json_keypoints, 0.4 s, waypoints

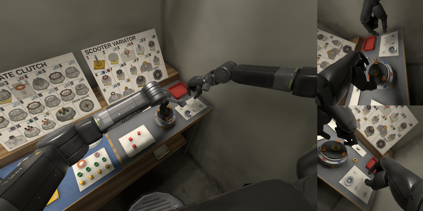R 518 -328 132, 0 0 -100, 86 51 0, 7, tips 15 31 125, 16 63 126, 6 44 74, -10 40 66, -22 39 60. L 482 -169 119, 0 0 -100, -81 58 0, 23, tips 16 -20 107, 17 -73 107, 6 -43 74, -10 -40 66, -22 -39 60. Base. Head -15 50. Camera 68 -23 666, 62 -17 -77, -26 -97 0
{"right": {"points": [518.3, -328.1, 251.8, 506.5, -335.0, 131.8, 530.1, -321.1, 131.8], "thumb": [14.9, 30.8, 124.7], "index": [15.6, 62.7, 125.8], "middle": [6.1, 43.7, 74.1], "ring": [-9.7, 40.4, 65.9], "little": [-21.6, 39.1, 59.8]}, "left": {"points": [481.8, -168.7, 238.7, 464.9, -156.3, 118.6, 499.8, -181.3, 118.8], "thumb": [16.4, -20.4, 106.5], "index": [16.6, -73.1, 107.3], "middle": [6.1, -43.4, 74.0], "ring": [-9.9, -40.3, 65.8], "little": [-21.7, -39.4, 59.6]}, "base": [0.0, 0.0, 0.000], "head": [-0.262, 0.872]}

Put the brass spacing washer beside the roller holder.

{"right": {"points": [518.0, -327.9, 251.8, 506.5, -335.0, 131.8, 530.1, -321.2, 131.8], "thumb": [15.3, 30.7, 123.9], "index": [15.8, 62.8, 125.1], "middle": [5.7, 43.8, 74.0], "ring": [-9.7, 39.8, 65.9], "little": [-21.2, 38.7, 59.9]}, "left": {"points": [481.8, -168.8, 222.7, 466.7, -157.6, 102.6, 498.0, -180.0, 102.8], "thumb": [16.4, -24.4, 105.5], "index": [16.7, -69.1, 106.3], "middle": [6.1, -43.4, 71.0], "ring": [-9.9, -40.3, 63.8], "little": [-20.7, -39.4, 57.6]}, "base": [0.2, 0.1, 0.000], "head": [-0.262, 0.871]}
